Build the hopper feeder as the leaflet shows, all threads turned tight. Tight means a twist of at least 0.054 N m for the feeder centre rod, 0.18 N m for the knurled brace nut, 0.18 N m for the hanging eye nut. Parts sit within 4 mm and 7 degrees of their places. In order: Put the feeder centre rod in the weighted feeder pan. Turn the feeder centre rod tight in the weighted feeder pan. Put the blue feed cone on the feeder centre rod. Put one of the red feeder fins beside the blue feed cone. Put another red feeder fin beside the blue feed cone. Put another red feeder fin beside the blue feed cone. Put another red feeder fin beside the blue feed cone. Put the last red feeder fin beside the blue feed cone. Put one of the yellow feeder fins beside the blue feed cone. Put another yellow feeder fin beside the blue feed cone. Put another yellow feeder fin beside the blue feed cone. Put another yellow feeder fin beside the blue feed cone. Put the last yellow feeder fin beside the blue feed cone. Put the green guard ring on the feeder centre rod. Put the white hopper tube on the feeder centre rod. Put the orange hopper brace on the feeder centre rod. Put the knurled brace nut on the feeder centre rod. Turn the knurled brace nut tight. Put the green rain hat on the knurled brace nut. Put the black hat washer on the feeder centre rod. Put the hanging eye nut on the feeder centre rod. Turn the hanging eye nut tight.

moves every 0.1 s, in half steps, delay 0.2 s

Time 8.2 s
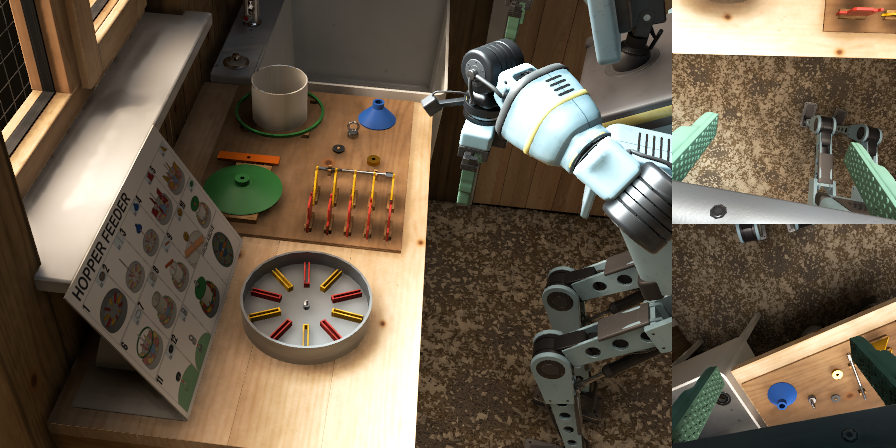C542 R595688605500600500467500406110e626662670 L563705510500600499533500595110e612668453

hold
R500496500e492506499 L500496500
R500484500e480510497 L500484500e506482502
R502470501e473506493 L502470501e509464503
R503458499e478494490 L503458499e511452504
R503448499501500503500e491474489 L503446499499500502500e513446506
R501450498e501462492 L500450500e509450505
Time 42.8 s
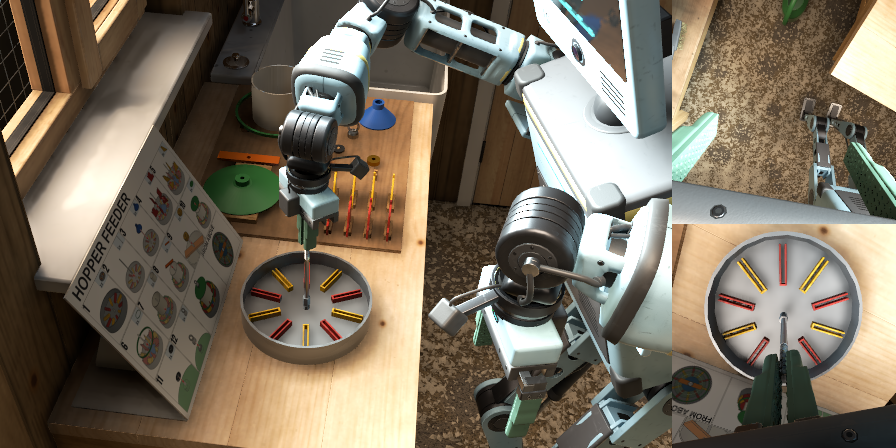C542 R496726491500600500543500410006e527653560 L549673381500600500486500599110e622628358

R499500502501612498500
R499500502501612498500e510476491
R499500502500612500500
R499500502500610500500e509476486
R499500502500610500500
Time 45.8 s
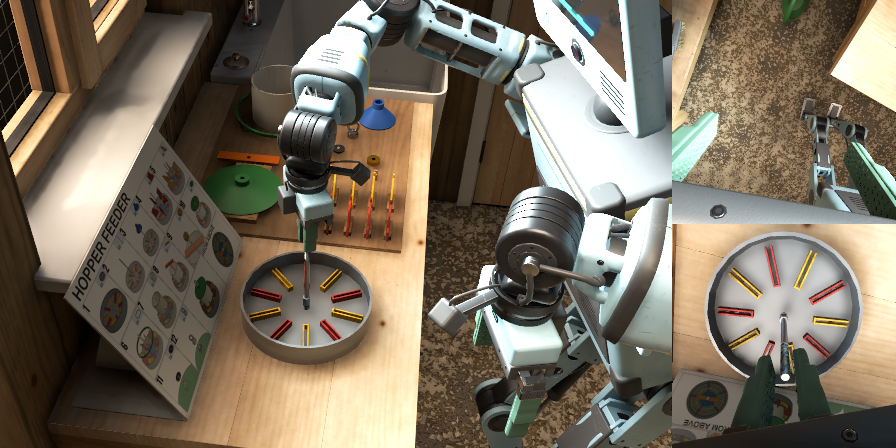C542 R496726492500600500544500410017e527654561 L549673381500600500486500599110e622628358

R500502500500384500500
R500500500500384500500
R500502500500386500500e496518505
R500500500499386502500
R500500500499384502500e499508504
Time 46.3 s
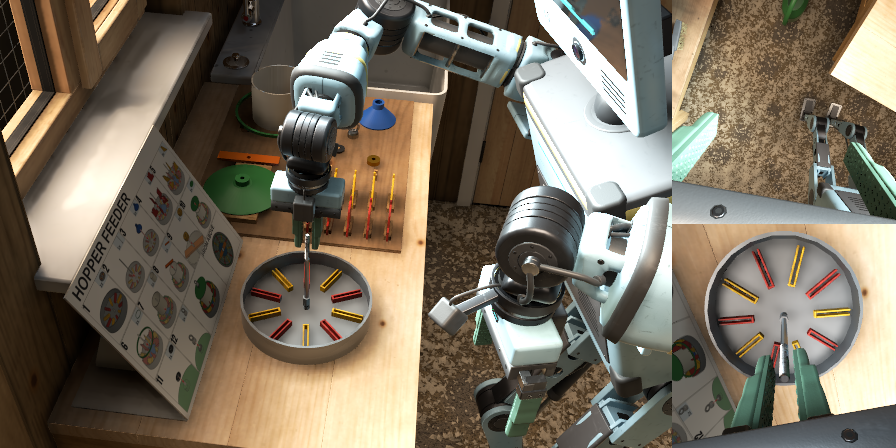C542 R496726492500600500600500495017e525659562 L549673381500600500486501599110e622628358

R500500500500384500500
R500498500500386500500
R500500500499386502500e497510501
R500502500499386502500
R500500500499392502483
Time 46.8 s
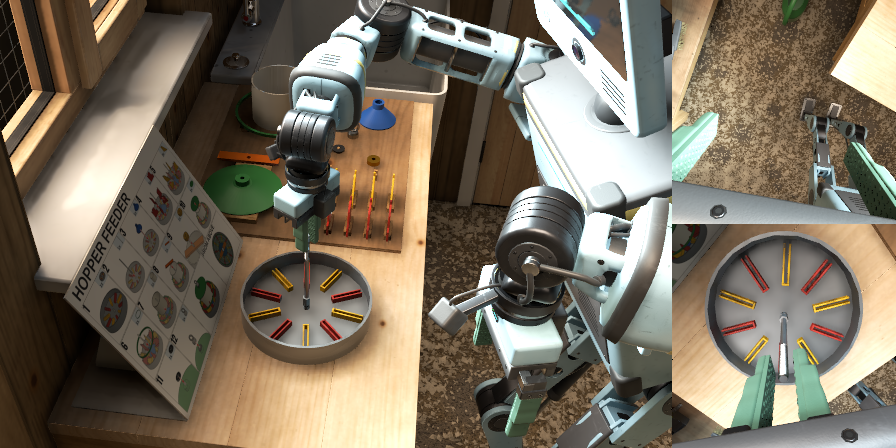C542 R496726492501600500552500585017e525663563 L549673381500600500486501599110e622628358

R500500500500432500500
R500500500500474500500
hold
R499500502500508500500
R499500502500548500500e503486499
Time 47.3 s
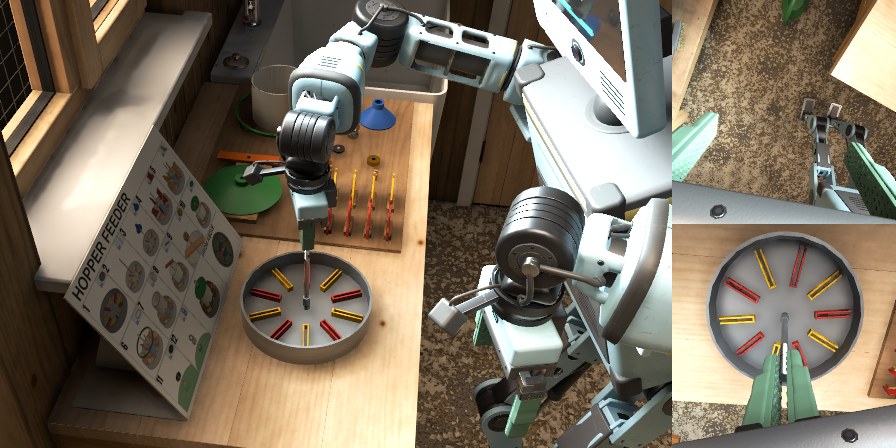C542 R496726491500600500482500598006e524665563 L549673381500600500486500599110e622628358

R499500502500592500500
R499500502500612500500
R499500502500616500500e503486499
R499500502500616500500
R499500502500616500500e503484497
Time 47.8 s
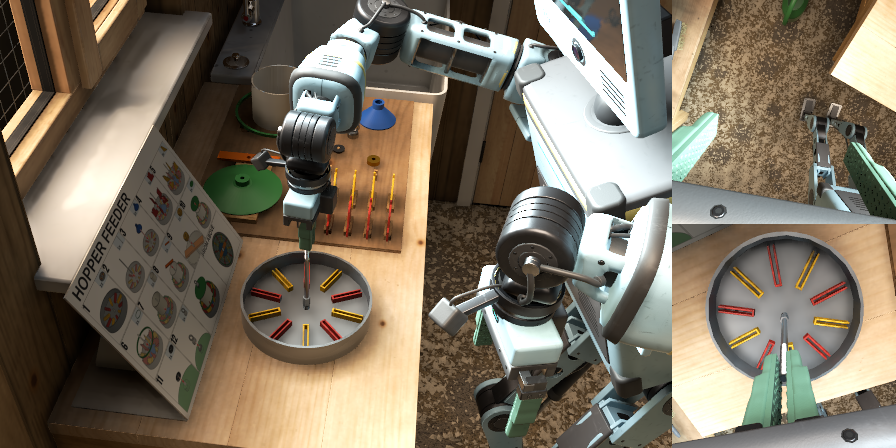C542 R496726491500600500536500593006e524663563 L549673381500600500486500599110e622628358

R499500502500614500500
R499500502500614500500e505480497
R499500502500614500500
R499500502500614500500
R499500502500614500500e504480493
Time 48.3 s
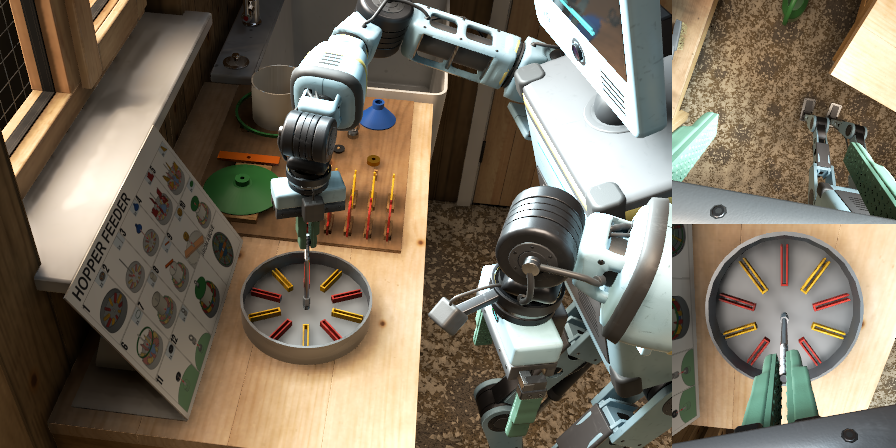C542 R496726492500600500599500513006e525659562 L549673381500600500486501599110e622628358

R499500502499616497500
R499500502501616498500
R499500502500614500500e504482493
R499500502500614500500
R497500501501614498500e508474490
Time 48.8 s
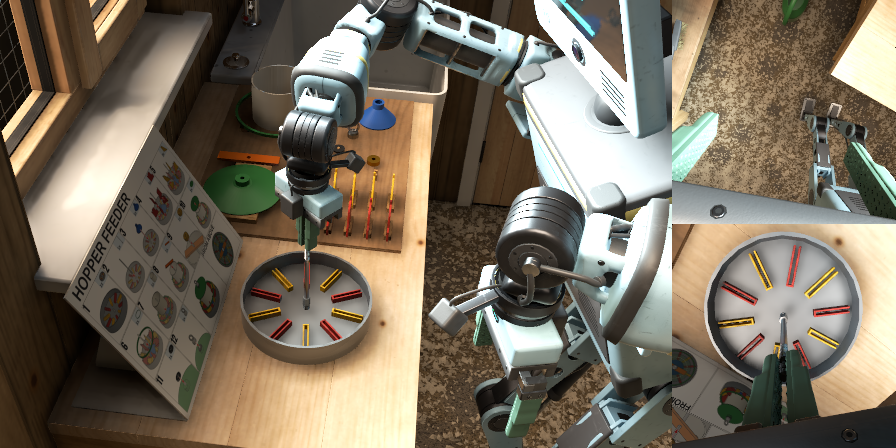C542 R496726492500600500560500420006e526655561 L549673381500600500486500599110e622628358

R497500501501614498500
R499500502500614500500
R499500502500616500500e508476488
R499500502501616498500
R499500502500614500500e510474484
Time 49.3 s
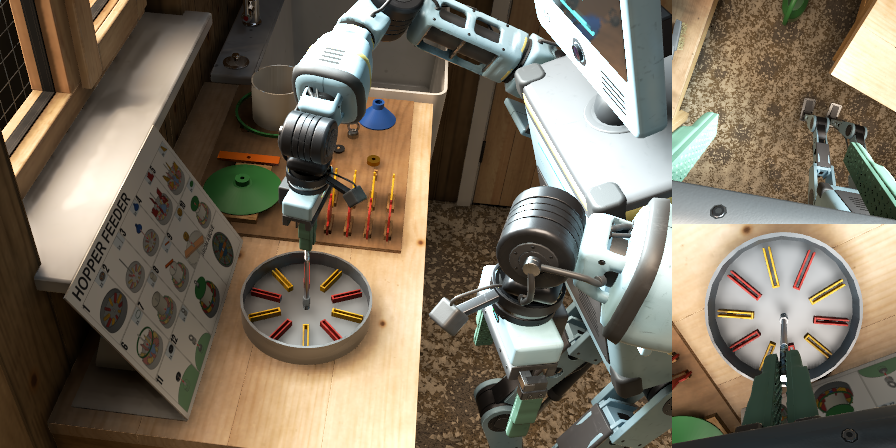C542 R496726491500600500459500409006e528649559 L549673381500600500486500599110e622628358

R499500502500614500500
R499500502501616498500e511474485
R499500502501606498500
R499500502500566500500
R499500502500524500500
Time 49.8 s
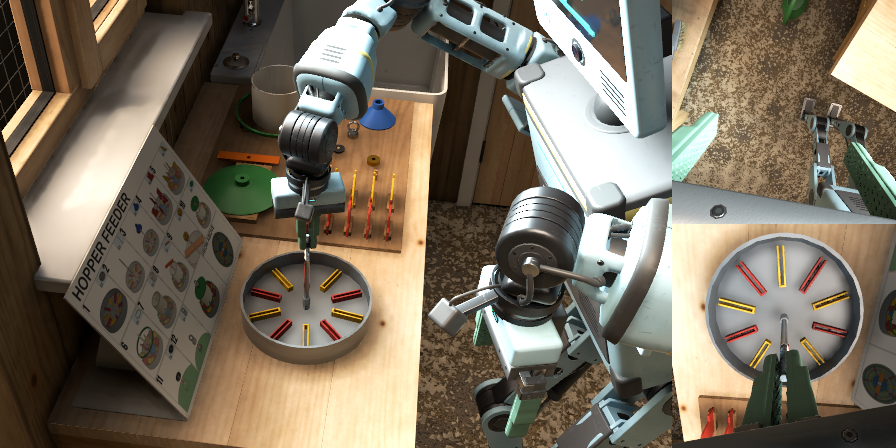C542 R496726491500600500400500492006e531643555 L549673381500600500486500599110e622628358

hold
hold
R499500502500500500511
hold
hold
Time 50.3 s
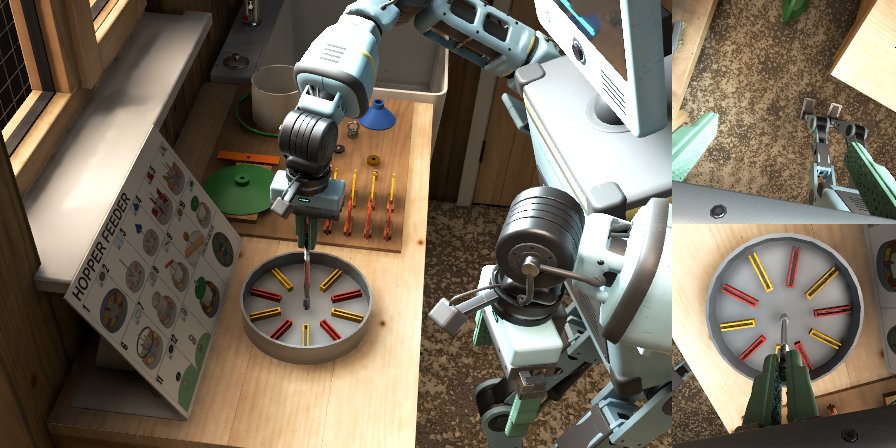C542 R496726491500600500402500522006e531641553 L549673381500600500486501599110e622628358

hold
R501500498500472500500
R500500500500428500500e495512509
R499500502500396500500
R500500500500386500500
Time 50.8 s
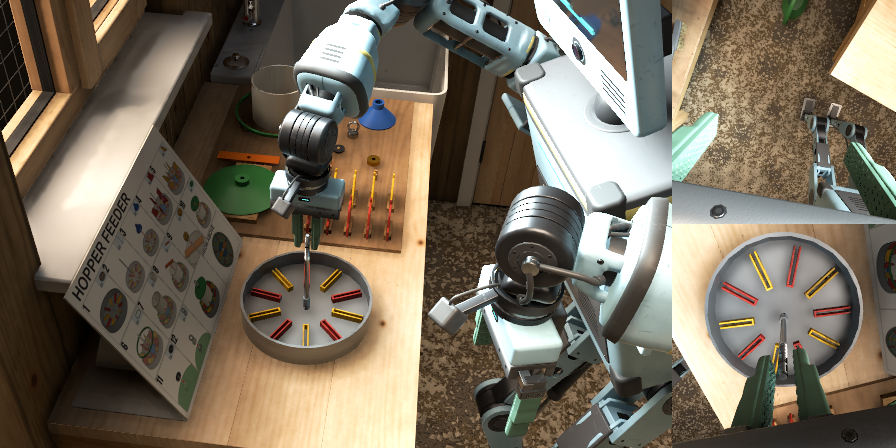C542 R496726492500600500401500515017e531642554 L549673381500600500486500599110e622628358

R500500500499384502500e490524516
R500500500499384502500
R500500500499384502500e492520510
R500502500500386500500
R500500500500386500500
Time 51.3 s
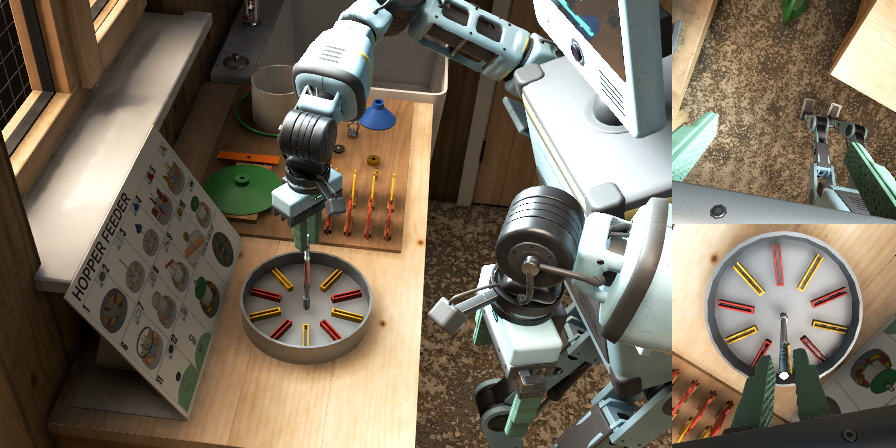C542 R496726492500600500436500423017e529648558 L549673381500600500486500599110e622629358

R500500500502386501500e494520506
R500500500501384503500
R500500500499384502500e496516507
R499500502500386500500
R500500500500384500500e496516505
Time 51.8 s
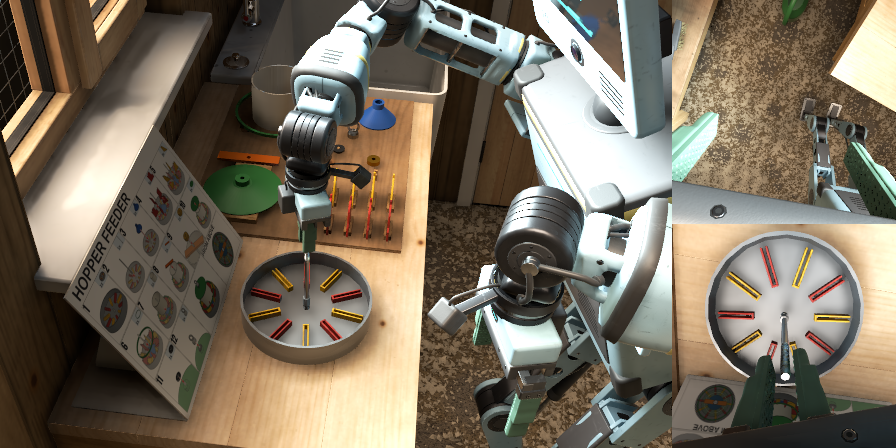C542 R496726492500600500537500407017e527654560 L549673381500600500486501599110e622629358

R500502500500384500500
R500500500499384502500e497514508
R500502500499384502500
R500500500500386500500e497514503
R500498500500386500500
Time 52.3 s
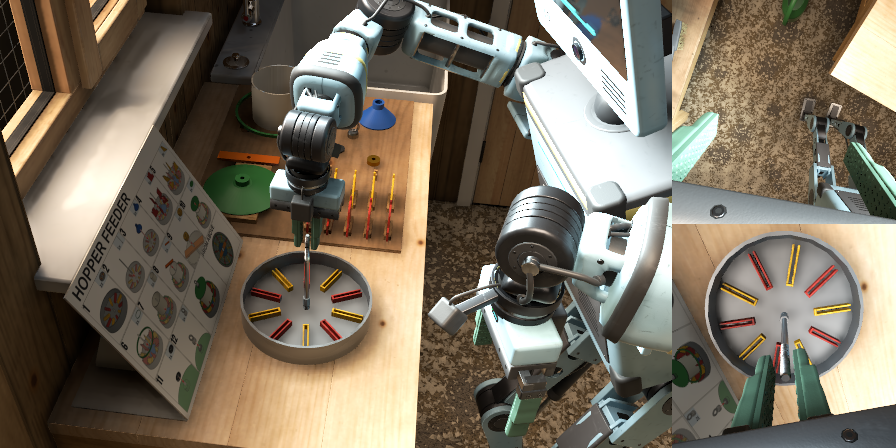C542 R496726492500600500599500488017e526658562 L549673381500600500486501599110e622628358

R500500500499384502500e497510501
R500502500499384502500
R500500500499384502500
R500500500499384502500e497512501
R500500500502384501500
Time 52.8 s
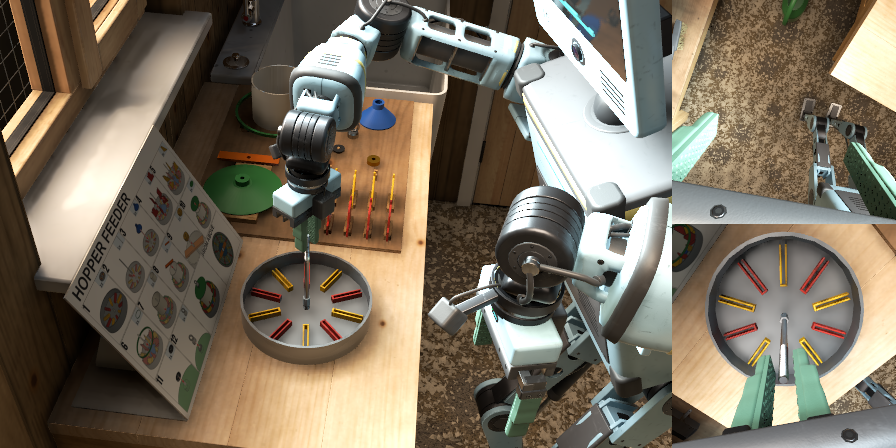C542 R496726492500600499558500582017e525662563 L549673381500600500486500599110e622628358

R500500500502412501483
R500502500500456500500
hold
hold
R499500502500528500500e502490501
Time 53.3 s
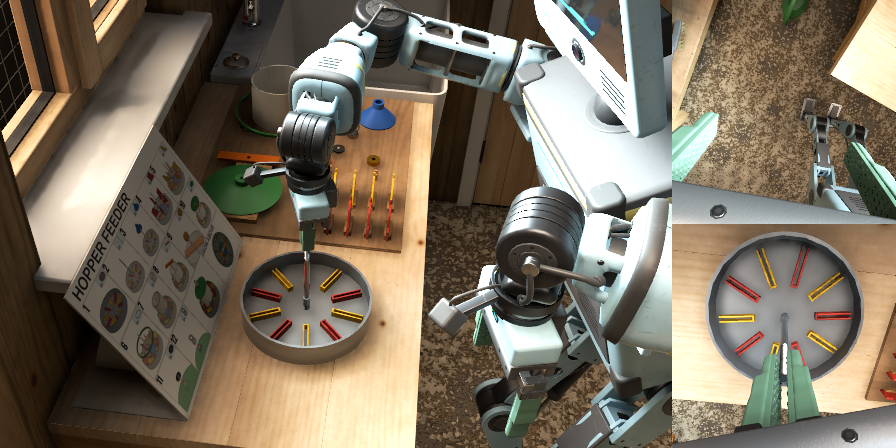C542 R496726491500600500478500598007e524666563 L549673381500600500486500599110e622628358

R499500502500572500500
R499500502500604500500
R499500502500616500500e504486501
R499500502500616500500
R499500502500616500500e504482499
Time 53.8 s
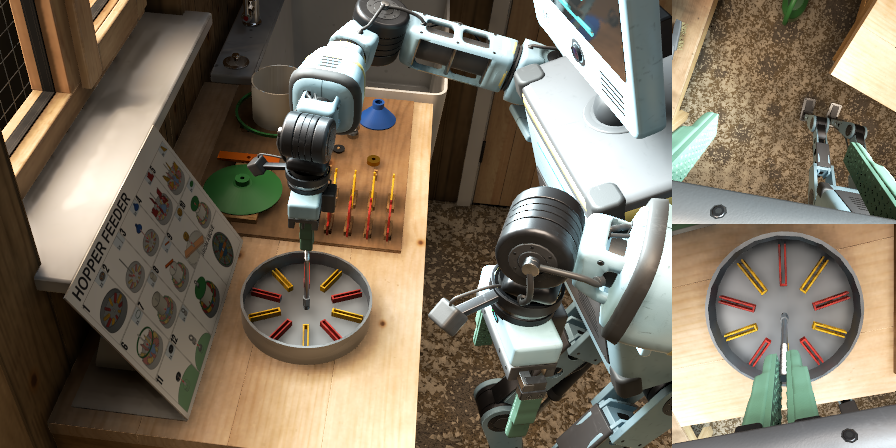C542 R496726491500600500522500598006e524664563 L549673381500600500486500599110e622629358

R499500502500616500500
R499500502500616500500e503484497
R499500502498614499500
R499500502498614499500e503484497
R499500502500616500500
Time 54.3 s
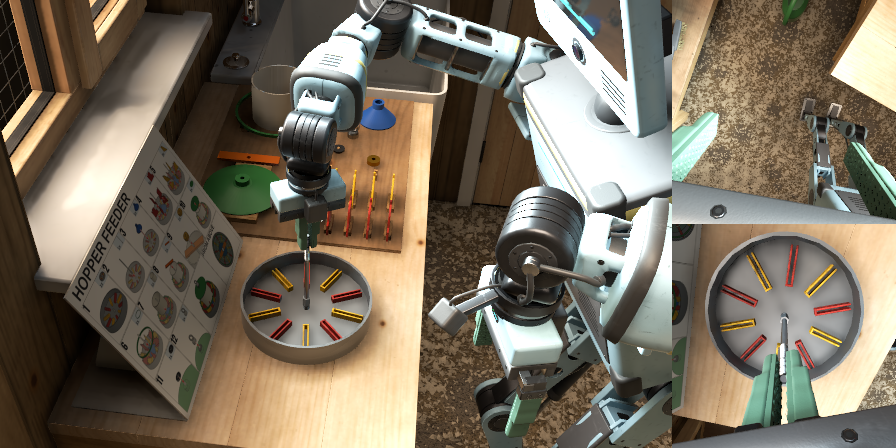C542 R496726492500600500596500527006e525660562 L549673381500600500486501599110e622628358

R499500502501616498500e504480493
R499500502501616498500
R499500502501614498500e504482493
R499500502501614498500
R499500502501616498500e505480491
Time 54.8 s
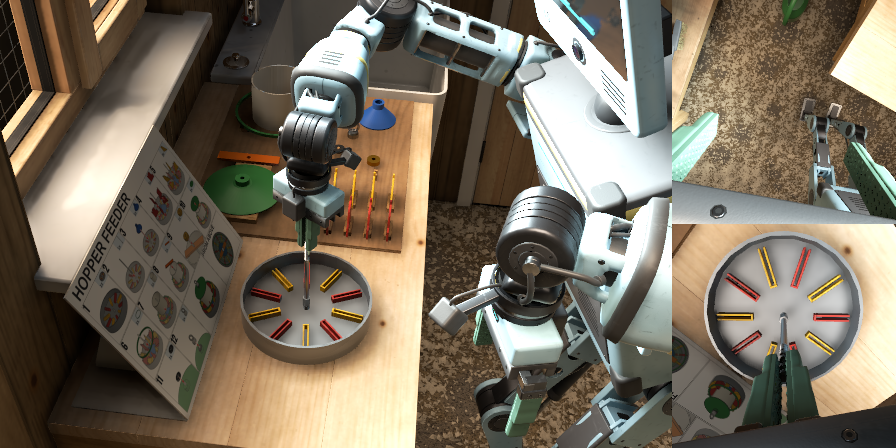C542 R496726492500600500570500428006e526656561 L549673381500600500486500599110e622628358

R499500502501616498500
R499500502501616498500e506476489
R499500502501616498500
R499500502501614498500e510474489
R499500502500616500500
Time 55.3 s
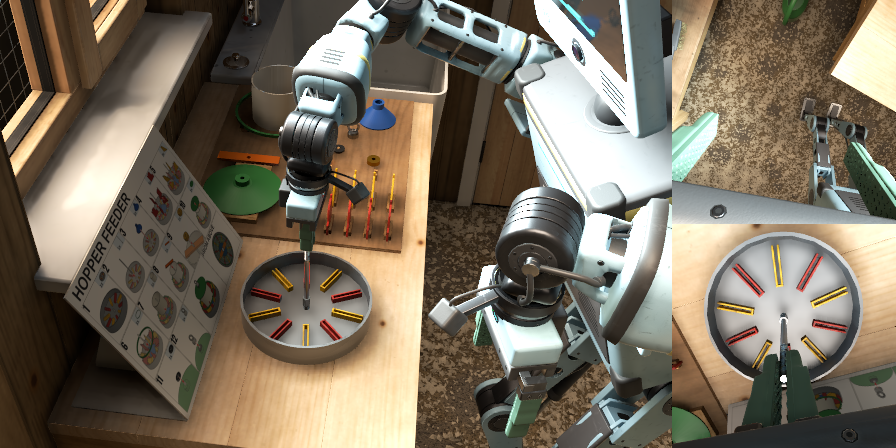C542 R496726491500600500470500404006e528650559 L549673381500600500486500599110e622628358

R499500502500616500500
R499500502500616500500e510474482
R499500502501614498500
R499500502500590500500
R499500502500544500500
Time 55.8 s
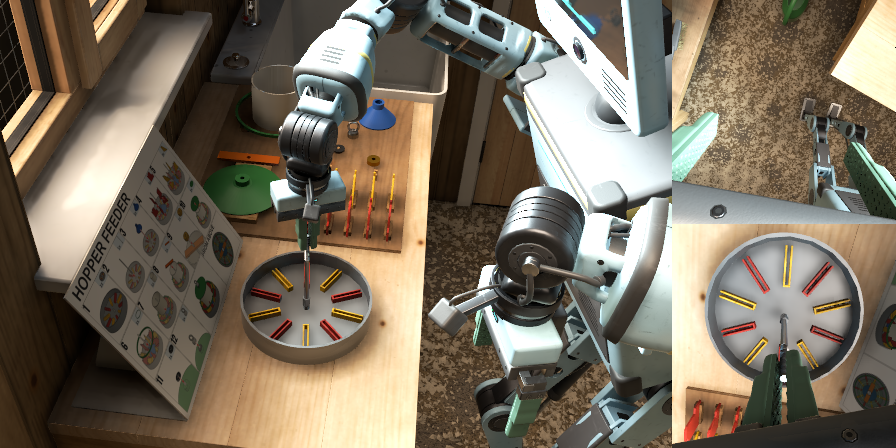C542 R496726491500600500402500480006e530644555 L549673381500600500486501599110e622628358

hold
hold
hold
R499500502500500500511
hold
hold
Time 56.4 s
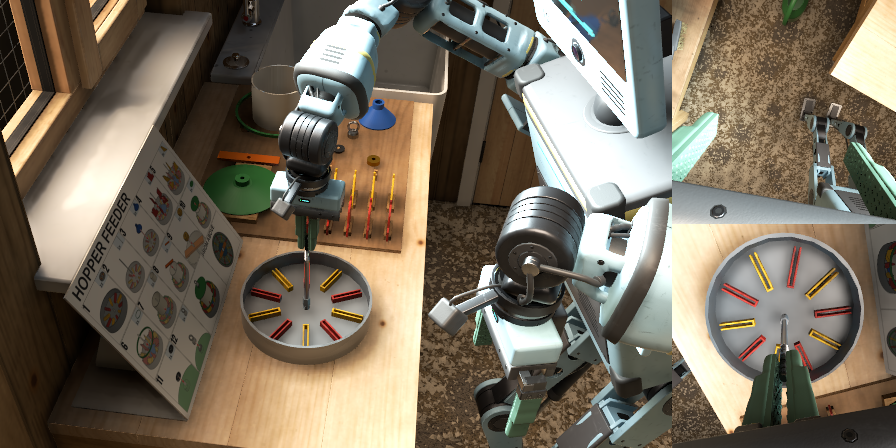C542 R496726491500600500402500521006e531642554 L549673381500600500486500599110e622628358

hold
R500500500500474500500e499502502
R500500500500428500500
R500500500500394500500e490522511
R500500500500382500500
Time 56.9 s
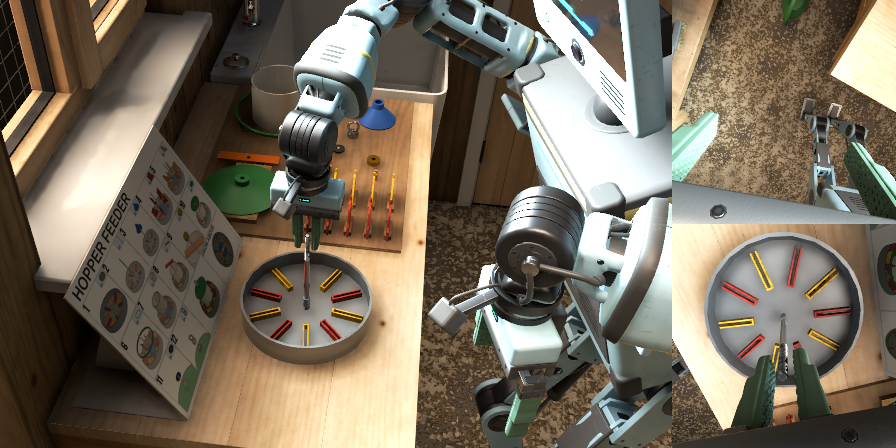C542 R496726492500600500401500514017e531642554 L549673381500600500486501599110e622629358

R500500500500382500500
R500500500499382502500e490526516
R500500500499382502500
R500500500500382500500e495518509
R500500500500382500500
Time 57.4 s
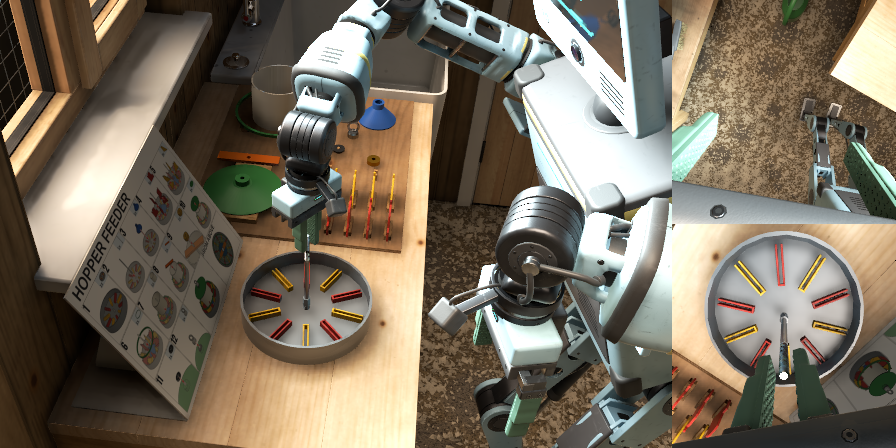C542 R496726492500600500438500421017e528649558 L549673381500600500486500599110e622629358

R501500498499382502500
R502502501500384500500e494518504
R500500500500382500500
R500498500499382502500
R500502500499382502500e496518507
